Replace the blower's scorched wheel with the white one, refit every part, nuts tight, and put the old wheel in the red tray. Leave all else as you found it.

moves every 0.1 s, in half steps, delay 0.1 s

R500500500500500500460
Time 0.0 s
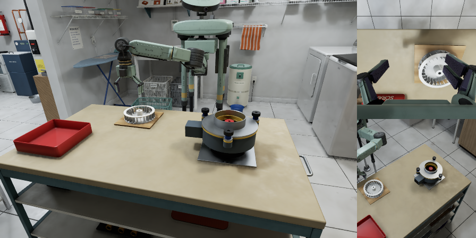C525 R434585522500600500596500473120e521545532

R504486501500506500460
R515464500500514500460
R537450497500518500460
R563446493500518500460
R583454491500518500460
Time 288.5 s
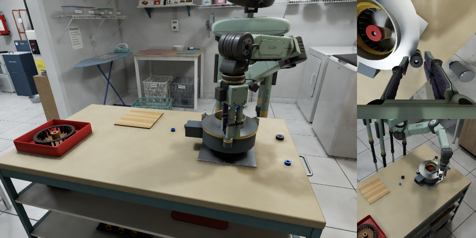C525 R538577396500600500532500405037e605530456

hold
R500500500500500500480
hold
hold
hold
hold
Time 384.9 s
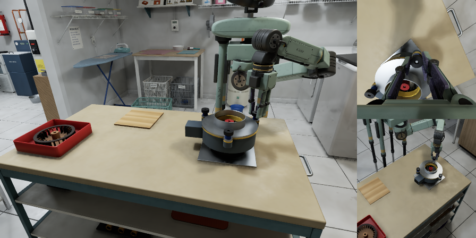C525 R571577430500600501560501420027e647545470

hold
hold
hold
hold
hold
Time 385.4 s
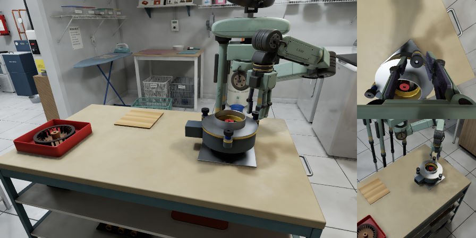C525 R571577430500600501560501420045e647545470

R500492500
R499470498
R502452506
R505444524497496499500
R510446545498492501535
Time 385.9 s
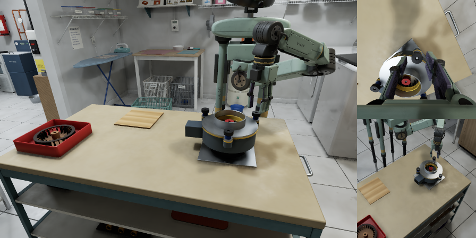C525 R572568432500600500561500421045e646541471

R515456571500490500500
R518470586502490499500e531476547
R519484590502490499500
R518492585502490499500
R515498569502490499500
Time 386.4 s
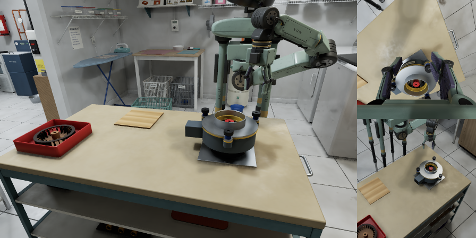C525 R576561452500600499568499426072e653536481

R510500547502492499500
R505500522
R502502506503498501500e502496508
R500502500
hold
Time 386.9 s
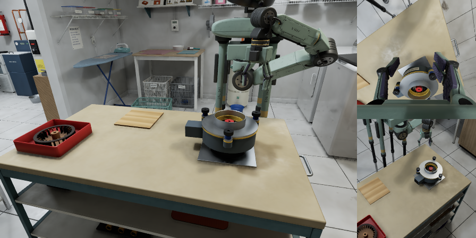C525 R578561461500600500571500430080e657535487

hold
hold
hold
hold
hold
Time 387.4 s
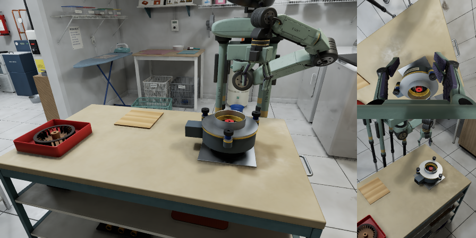C525 R578561461500600500571500430080e657535487

hold
hold
hold
hold
hold
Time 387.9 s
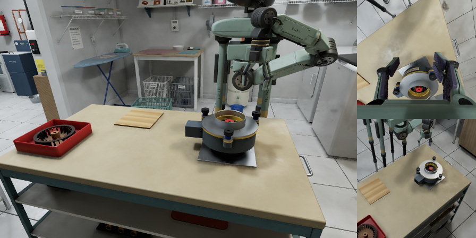C525 R578561461500600500571500430080e657535487

done
